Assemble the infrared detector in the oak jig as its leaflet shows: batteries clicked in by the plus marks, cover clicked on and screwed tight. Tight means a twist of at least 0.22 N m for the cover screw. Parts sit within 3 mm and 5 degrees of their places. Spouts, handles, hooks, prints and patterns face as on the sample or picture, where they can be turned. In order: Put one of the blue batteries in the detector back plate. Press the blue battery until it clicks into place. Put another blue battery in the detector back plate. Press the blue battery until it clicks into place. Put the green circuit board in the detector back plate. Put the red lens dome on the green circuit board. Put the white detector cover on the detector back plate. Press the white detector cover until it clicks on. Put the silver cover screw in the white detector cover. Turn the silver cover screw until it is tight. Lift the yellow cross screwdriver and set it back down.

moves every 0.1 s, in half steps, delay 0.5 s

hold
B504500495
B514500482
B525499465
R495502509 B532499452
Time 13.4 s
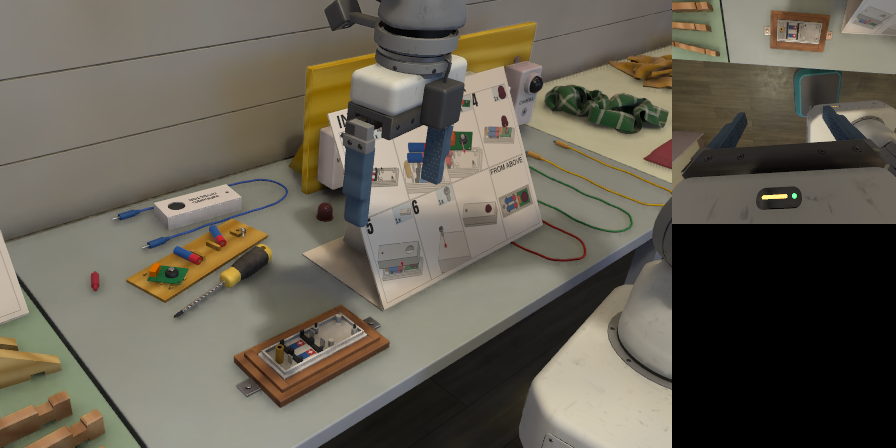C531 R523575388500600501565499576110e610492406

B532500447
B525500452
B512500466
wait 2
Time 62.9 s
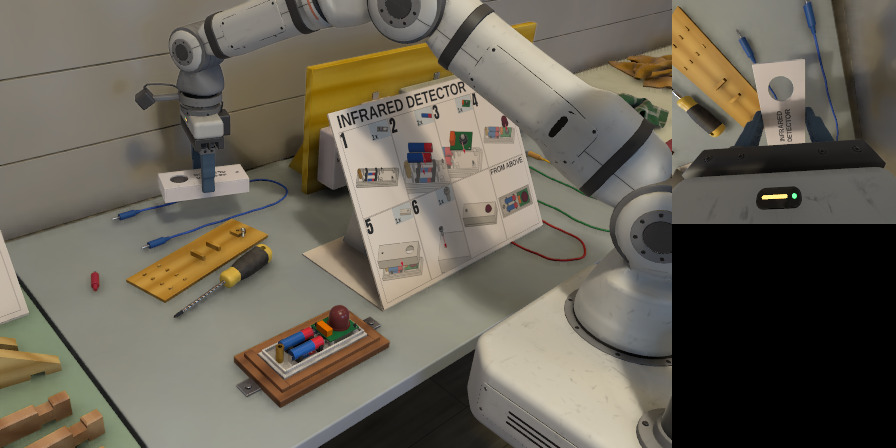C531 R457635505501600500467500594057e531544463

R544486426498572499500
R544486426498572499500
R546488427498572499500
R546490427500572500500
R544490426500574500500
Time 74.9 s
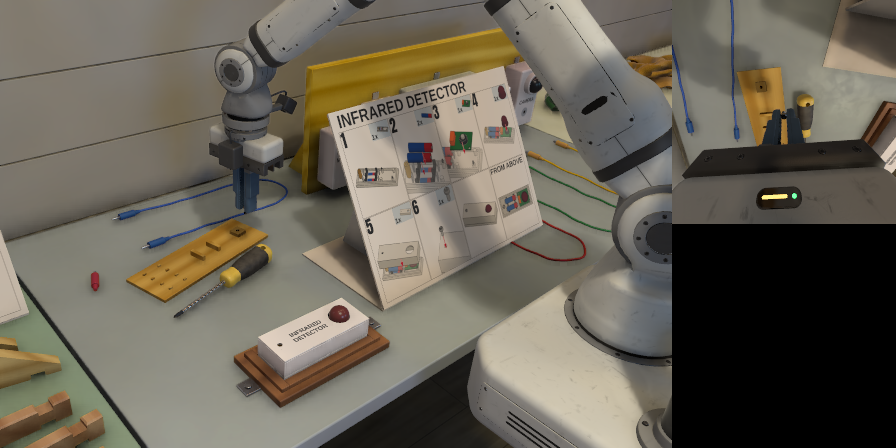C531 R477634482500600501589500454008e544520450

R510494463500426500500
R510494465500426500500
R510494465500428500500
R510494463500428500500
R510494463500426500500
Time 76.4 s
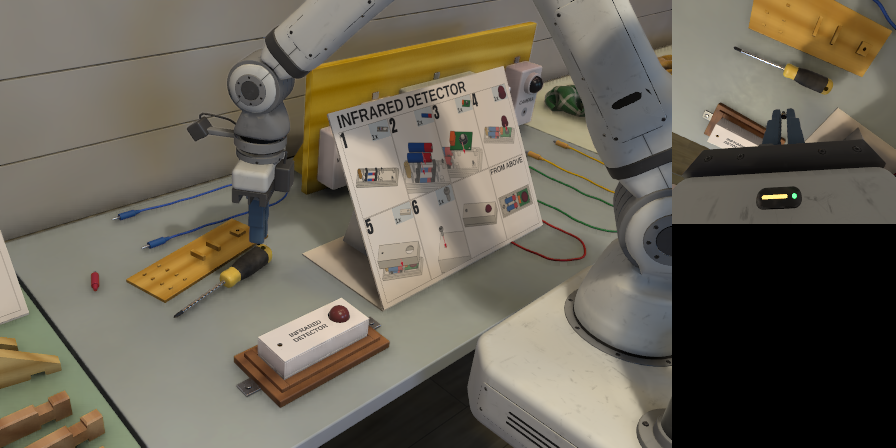C531 R485630453500600500501500600008e552510435

R510498463500428500500
R509498464500428500500
R510498465500426500500
R512498464500426500500
R510498463499428502500
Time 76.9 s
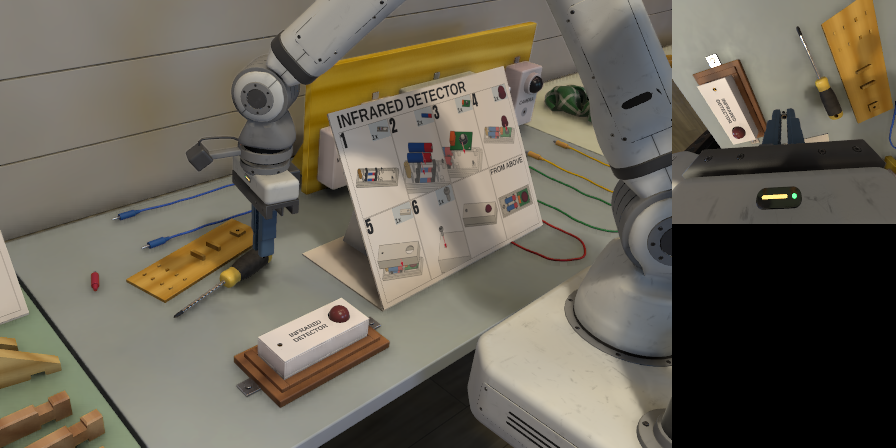C531 R487629444500600499444500583008e554508431

R510498463499428502500
R509500464502428501500
R509498464502426501500
R510498463500426500500
R512500464500428500500
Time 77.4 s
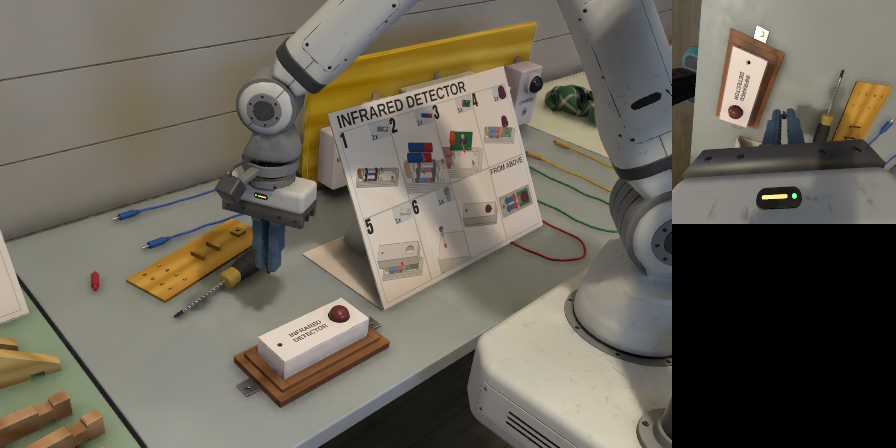C531 R490629433500600499403500524008e557506426

R510500463500428500500
R509498464500428500500
R510498465500428500500
R509504467499432502500
R507520473499446502500
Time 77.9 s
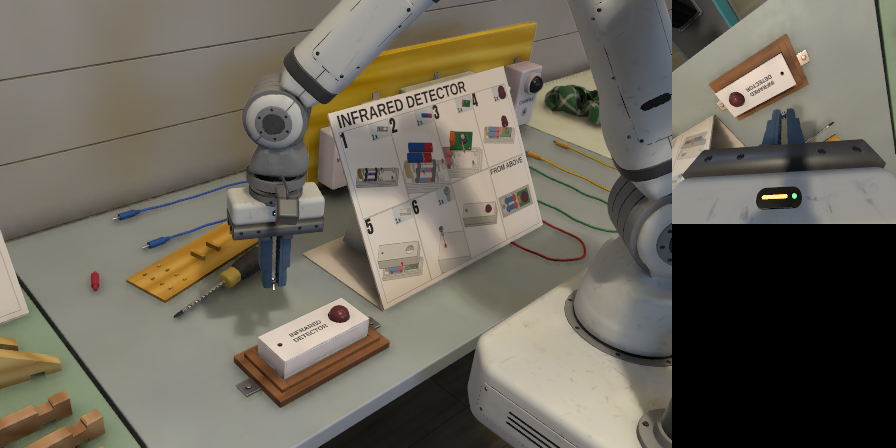C531 R492629425500600500407500464008e558505422

R504534481500462500500
R503540490500480500500
R502536497500492500500
R502520501
R500506500
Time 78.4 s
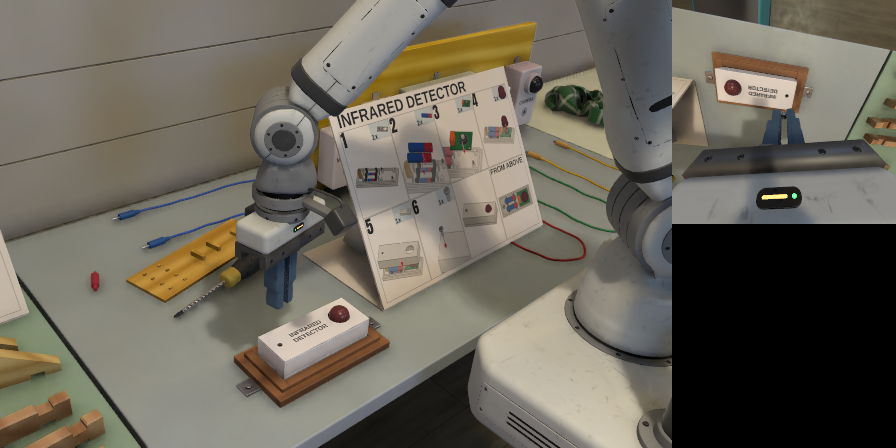C531 R495629415500600500447499415008e560504418

R500500500
hold
hold
hold
hold
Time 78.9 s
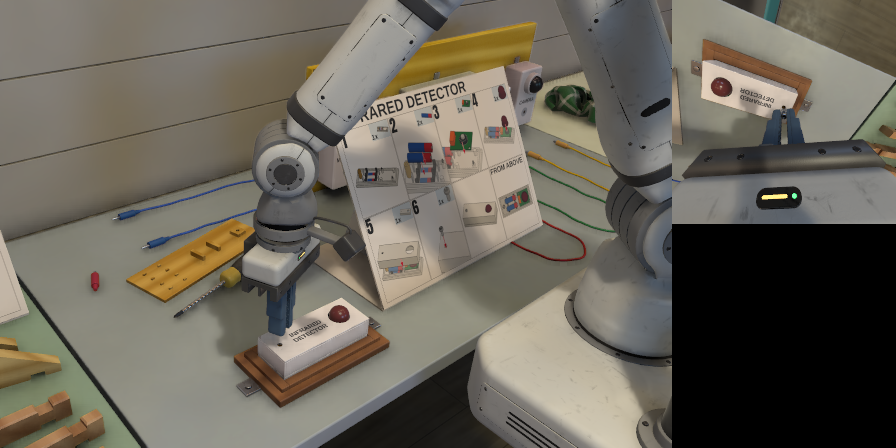C531 R495637413500600500459500409008e555507417

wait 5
R500504500
R500510500
R500512500
R499512502
R499510502
R500508500
R500508500501500498500
R500510500
R500510500
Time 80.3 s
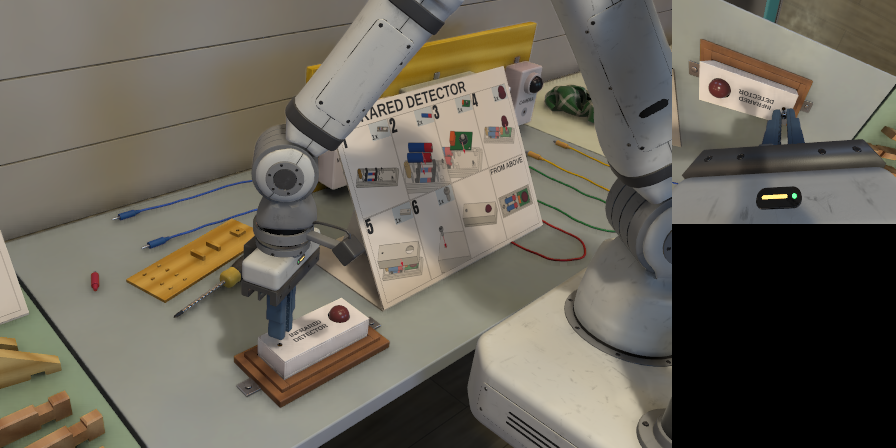C531 R495639414500600500459500409008e553508417

R500510500
R500508500
R500512500
R500512500500500500500
hold
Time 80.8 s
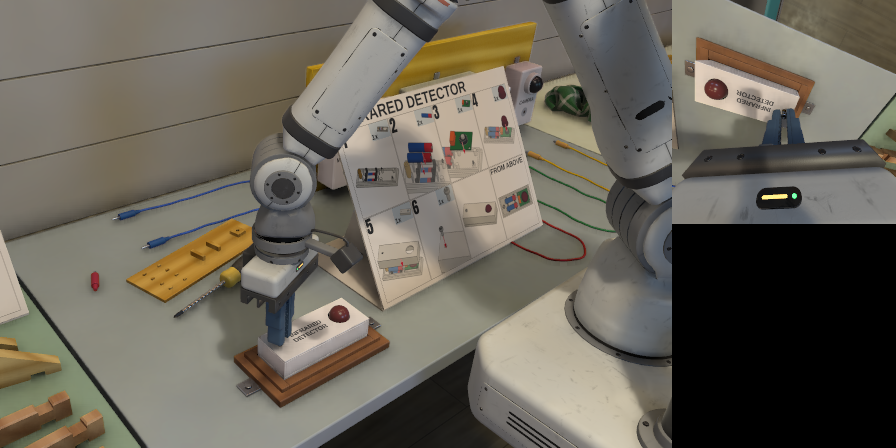C531 R495642414501600500459500409008e551509417

hold
R500502500
R501494498
R501492498
hold
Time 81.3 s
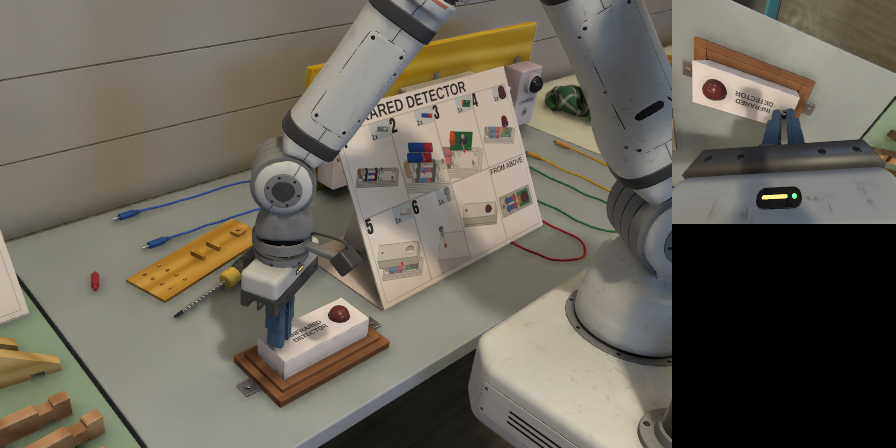C531 R495642414500600500459500409008e551510417

R500500500
R500506500
R500510500
R500512500
R500508500
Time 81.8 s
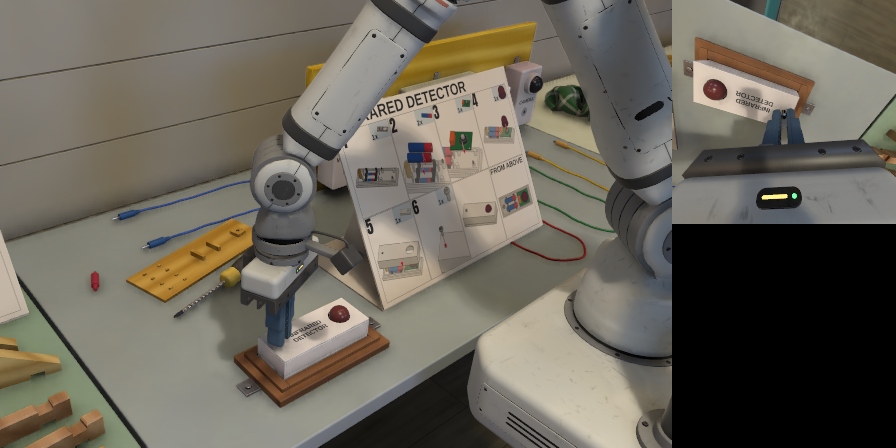C531 R495641414500600500459500409008e552509417

R500504500
hold
hold
R500500500500516500500
R500500500500538500500
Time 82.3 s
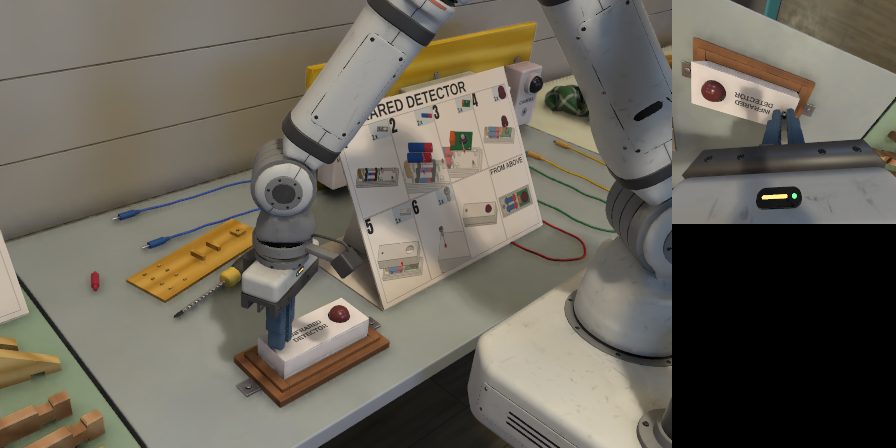C531 R495643414501600500459500409008e550510417

R500500500500568500500
R500500500500592500500
R500500500500604500500
R500500500500608500500
R500500500500608500500
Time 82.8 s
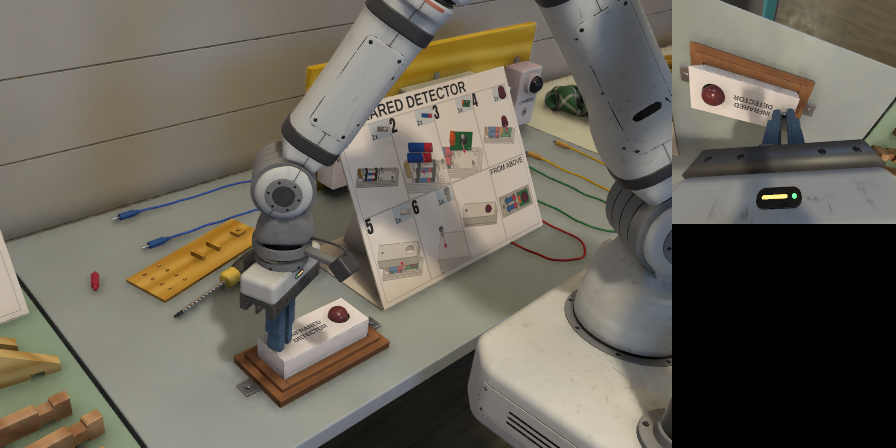C531 R495644414500600500452500412008e550510417

R500500500500608500500
R500500500500608500500
R500500500500608500500
R500500500500608500500
R500500500500610500500
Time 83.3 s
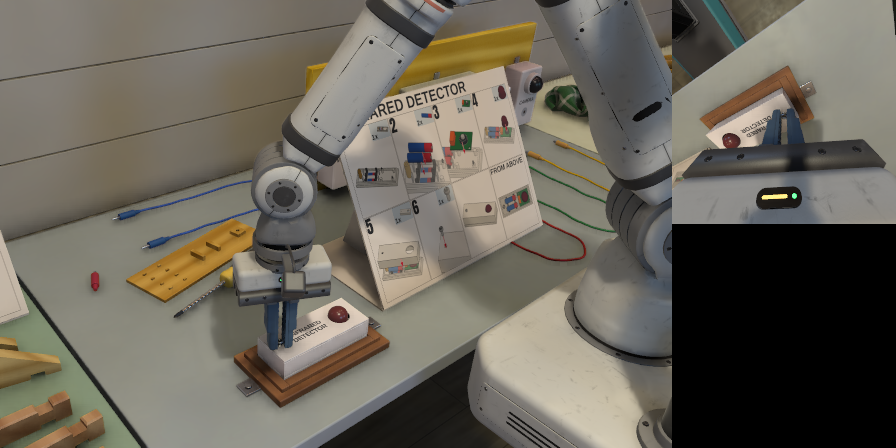C531 R495644414500600500402500481008e550510417

R500500500500610500500
R500500500500608500500
R500500500500608500500
R500500500500608500500
R500500500500608500500
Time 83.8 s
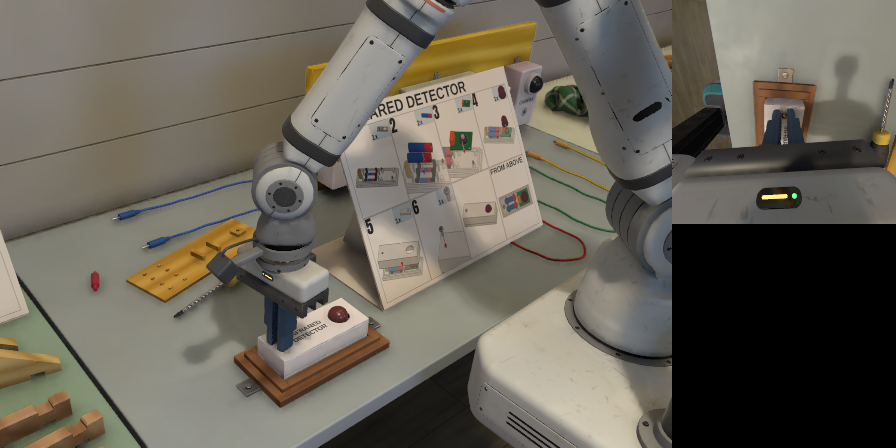C531 R495644414500600500438500578008e550510416

R500500500500608500500
R500500500499608502500
R500500500499608502500
R500500500500608500500
R500500500498608499500
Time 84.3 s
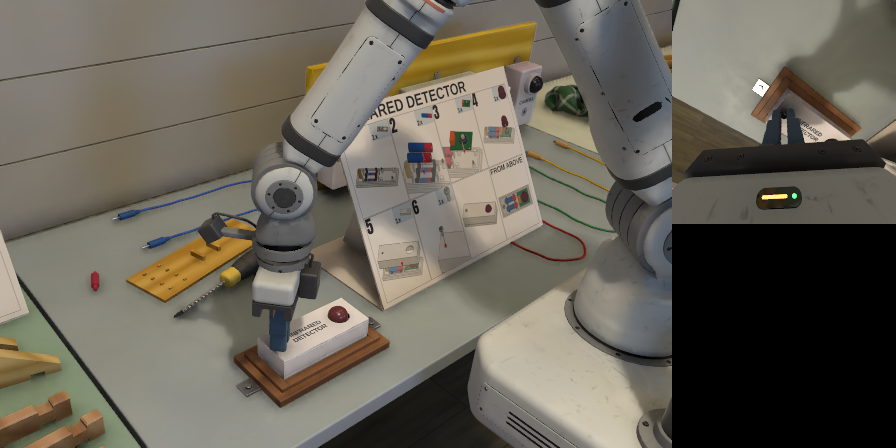C531 R495644414500600501522499598008e550510416

R500500500500610500500
R500500500500610500500
R500500500500608500500
R500500500500604500500
R500500500500586500500
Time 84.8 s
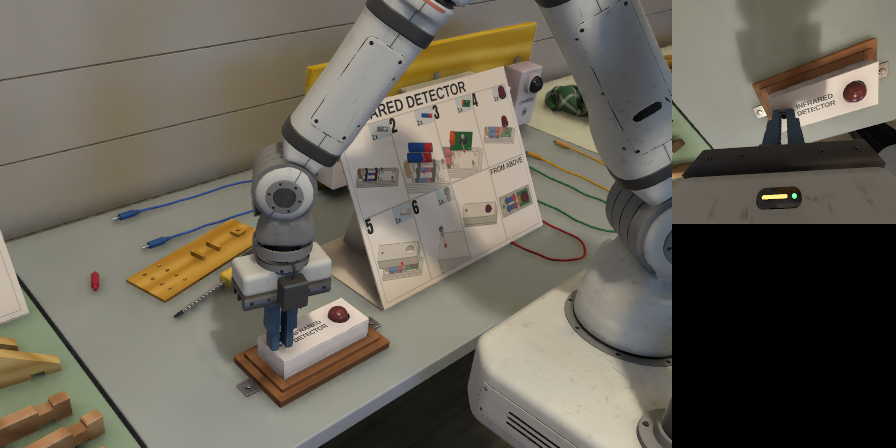C531 R495644414500600500597500526008e550510417

R500498500500564500500
R500498500500536500500
R500496500500512500510
R502496501500500500506
R500498500
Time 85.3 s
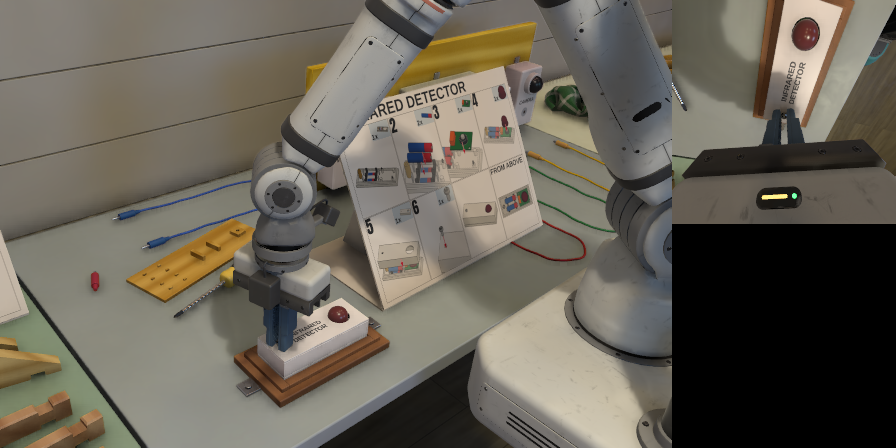C531 R495644414501600500582500442008e550510416

hold
hold
hold
hold
hold
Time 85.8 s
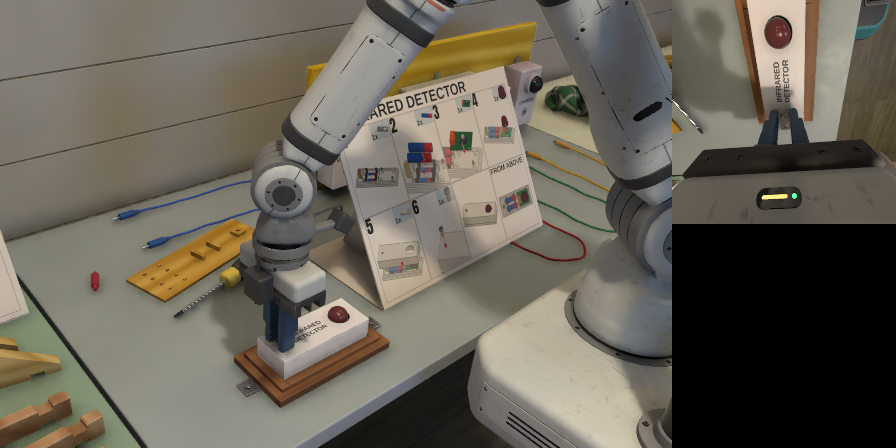C531 R495643414501600500567500426018e550510417

R500500500500484500500
R502500501500464500500
R502500501500434500500
R500500500500408500500
R500498500500394500500
R500498500500392500500
R500500500500392500500
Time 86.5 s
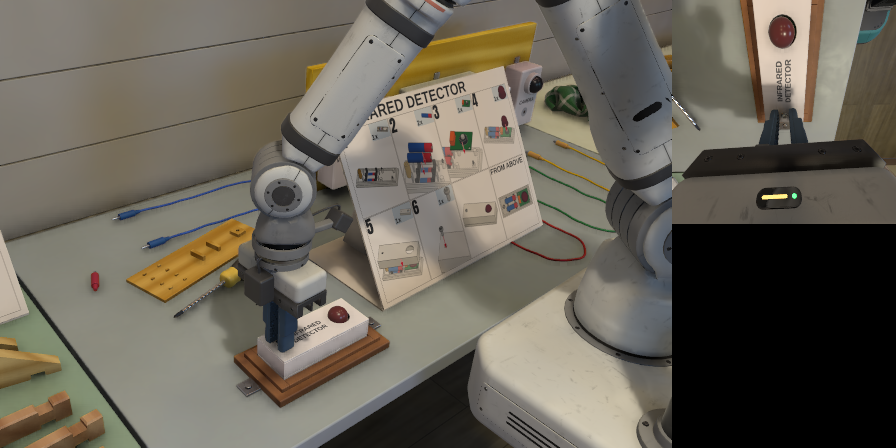C531 R495643414501600500573500432014e550510417

R500500500500392500500
R500500500500392500500
R500500500500392500500
R500500500500392500500
R500500500500392500500
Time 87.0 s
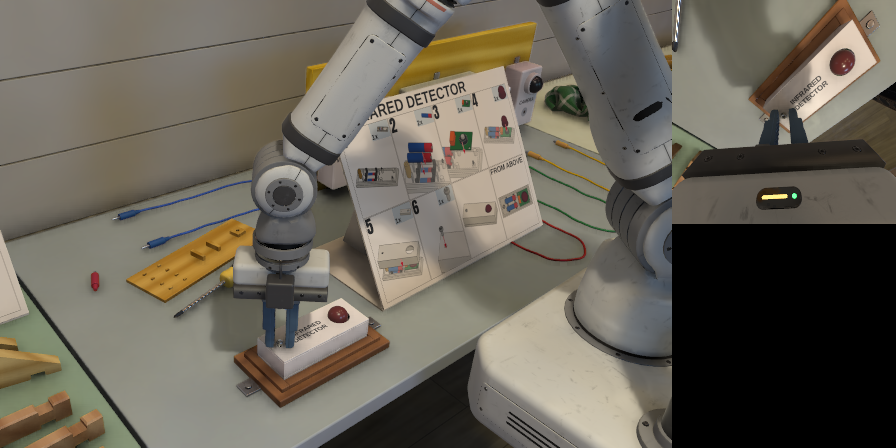C531 R495643414500600500598500522014e550510417

R500500500500392500500
R500498500500390500500
R500498500500390500500
R500500500500392500500
R500500500500392500500
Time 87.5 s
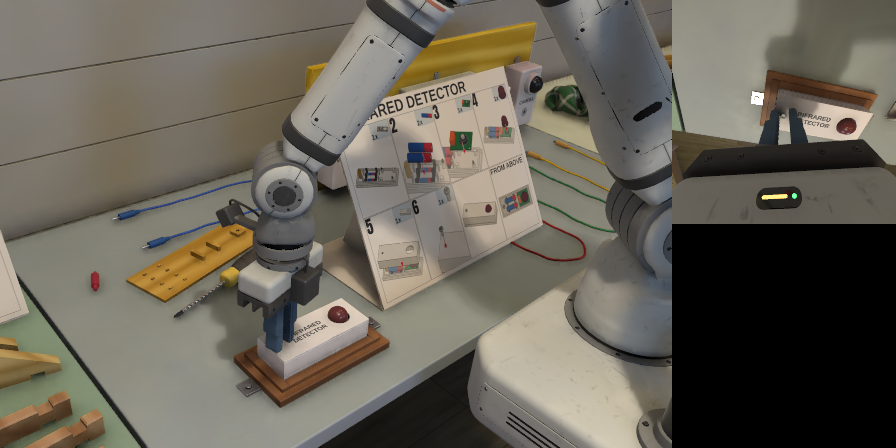C531 R495643414500600500544500590014e550510417

R500500500500392500500
R500500500502392501500
R500500500502392501500
R501500498500392500500
R500500500500392500500
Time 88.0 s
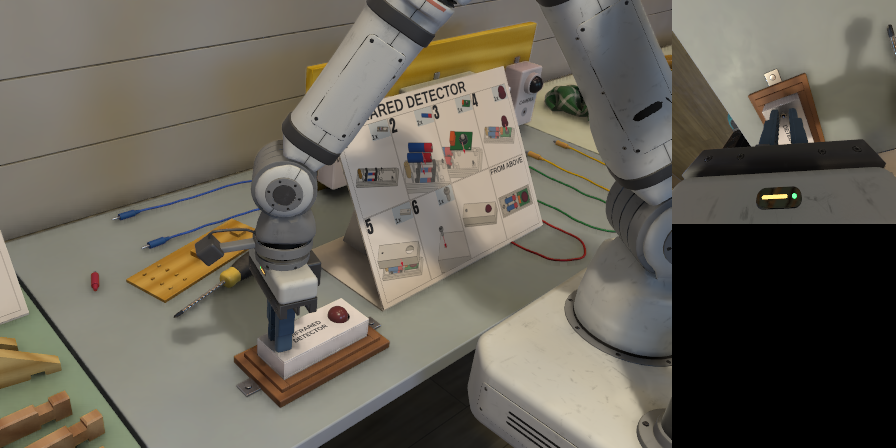C531 R495643414500600500449500586014e550510417

R500500500500392500500
R500498500500392500500
R500498500500392500500
R500500500500396500500
R500500500500414500500
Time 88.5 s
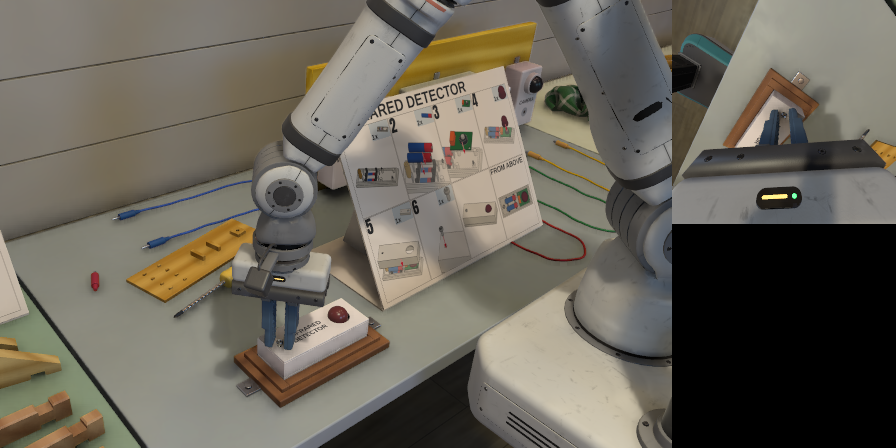C531 R495643413500600500400500504014e550510416

R500500500500436500500
R502500501500464500500
hold
R500500500
R500498500500502500486
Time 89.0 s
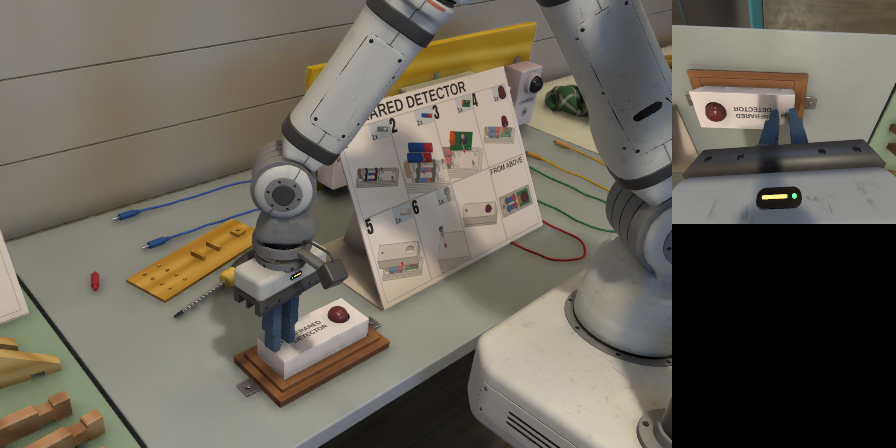C531 R495643414501600500445500417014e550510417

hold
R500500500
hold
hold
hold
hold
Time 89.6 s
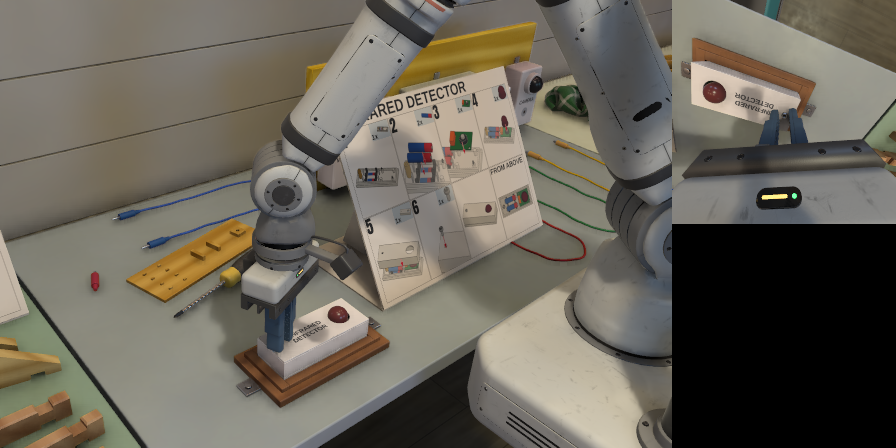C531 R495643414501600500458500409013e550510417

hold
R500500500500516500500
R500500500500536500500
R500500500500566500500
R500500500500592500500
R500500500500606500500
R500500500500608500500
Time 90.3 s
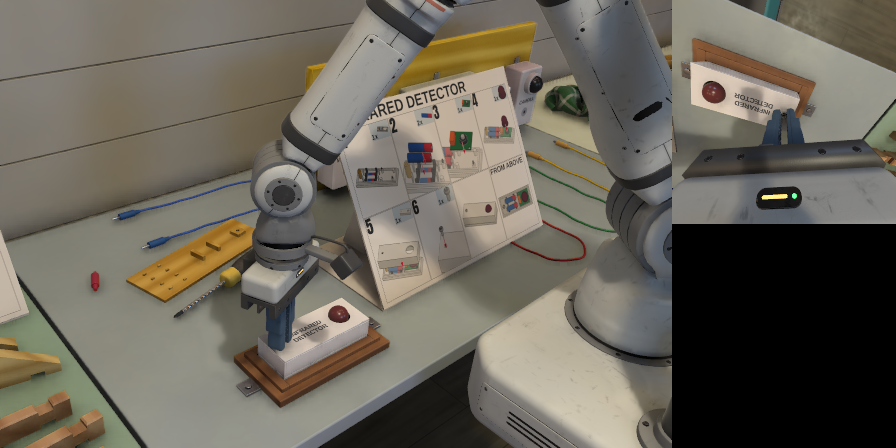C531 R495643414501600500457501410008e550510417

R500500500500608500500
R500500500500608500500
R500500500500608500500
R500500500500608500500
R500500500500608500500
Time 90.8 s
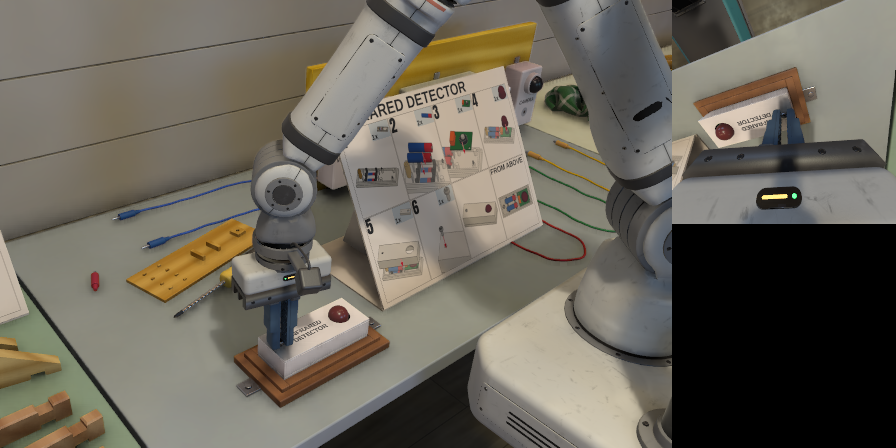C531 R495643414501600500407500462008e550510417

R500500500500608500500
R500500500500608500500
R500500500500608500500
R500500500500608500500
R500500500500610500500
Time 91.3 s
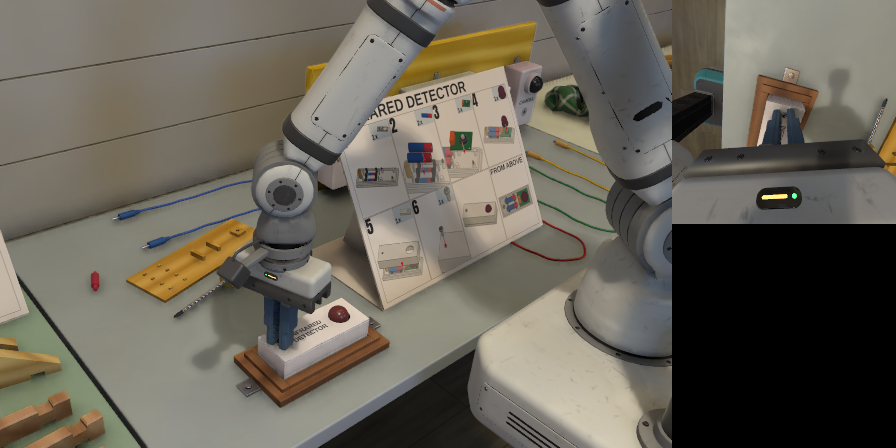C531 R495643414500600500418500557008e550510417

R500500500500610500500
R500500500500608500500
R500500500500608500500
R500500500500608500500
R500500500500608500500
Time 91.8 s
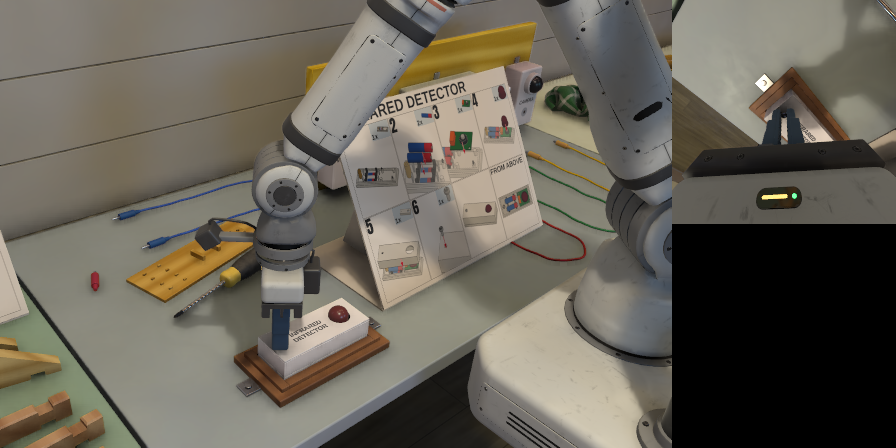C531 R495643414500600500502500600008e550510417

R500500500500608500500
R500500500499608502500
R500500500499608502500
R500500500500608500500
R500500500500604500500
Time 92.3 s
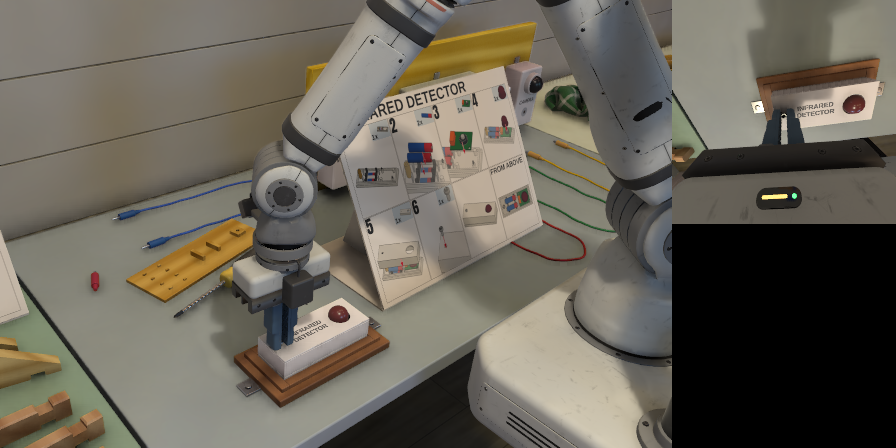C531 R495643414500600501585499552008e550510416

R500500500500586500500
R500500500500564500510
R500500500500536500506
hold
hold
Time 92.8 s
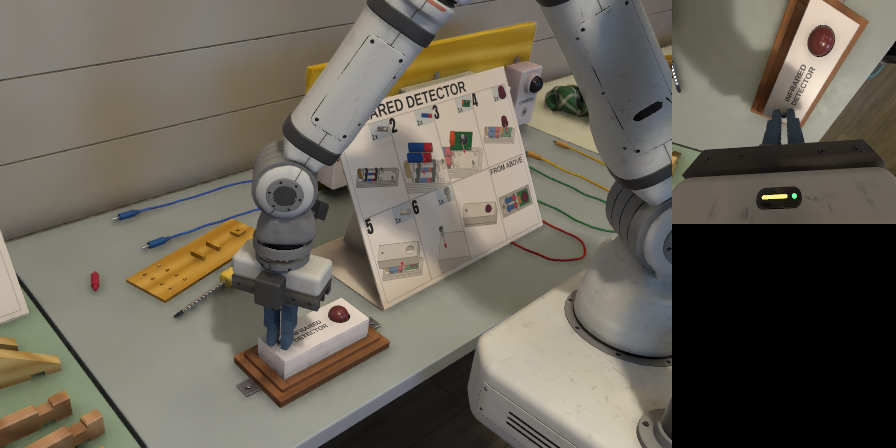C531 R495643414500600500591500458008e550510417

hold
hold
hold
hold
R500498500500484500500
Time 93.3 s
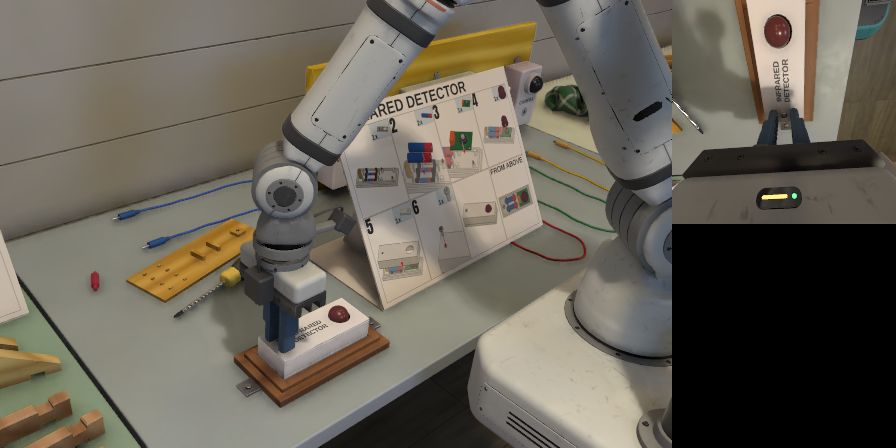C531 R495643414500600501567500426014e550510416

R500498500500464500500
R500500500500432500500
R500500500500406500500
R500500500500396500500
R500500500500394500500
R500500500500392500500
R500500500500390500500
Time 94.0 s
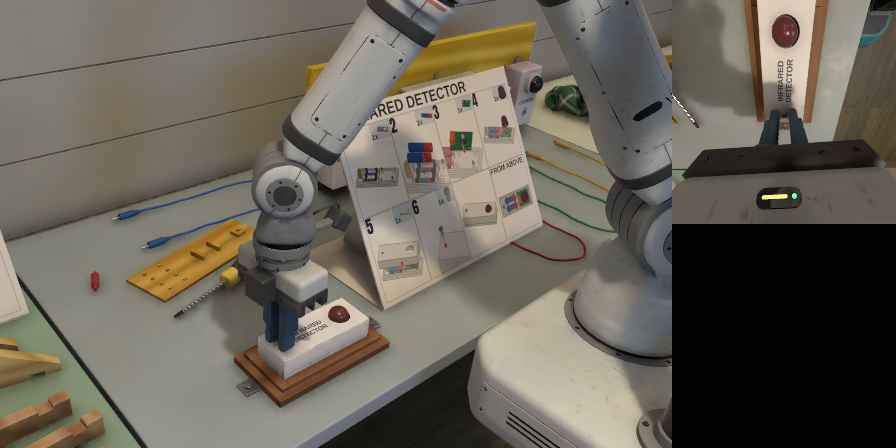C531 R495643414500600501576500435014e550510417

R500500500500392500500
R500500500500392500500
R500500500500392500500
R500498500500392500500
R500498500500392500500
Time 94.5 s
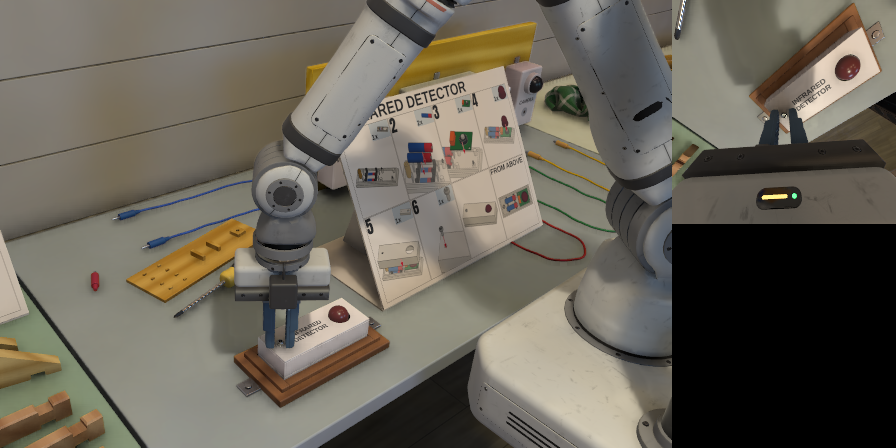C531 R495643414500600500595500531014e550510417

R500500500502392501500
R500500500502392501500
R501500498500392500500
R500500500500392500500
R500500500500392500500
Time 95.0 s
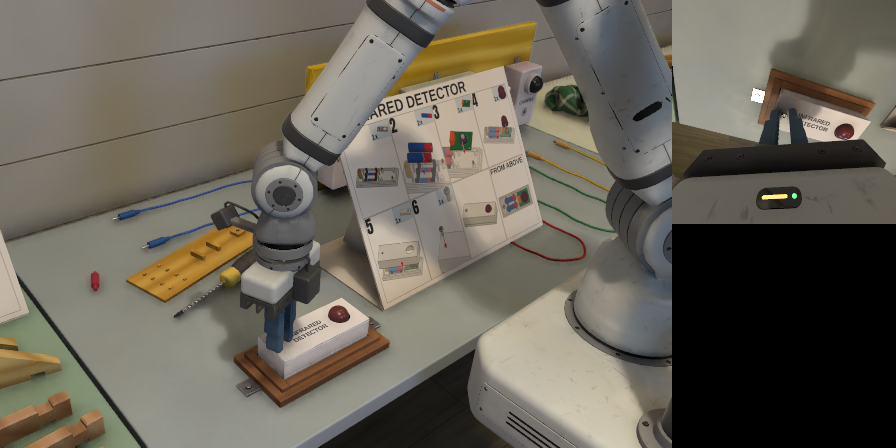C531 R495643414500600500535500594014e550510417

R500500500500392500500
R502500501502392501500
R502500501502392501500
R500498500500392500500
R498498499500392500500
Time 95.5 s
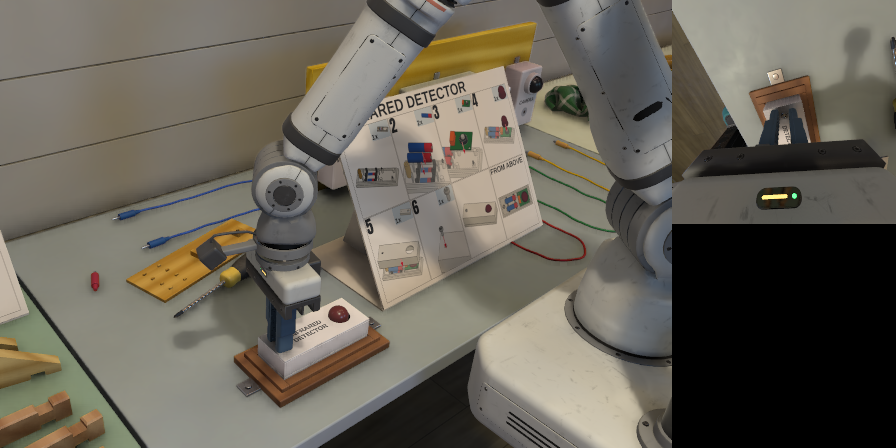C531 R495643414500600500433500575014e550510417

R500500500500392500500
R500500500502392501500
R500500500502396501500
R500500500500414500500
R500500500500436500500
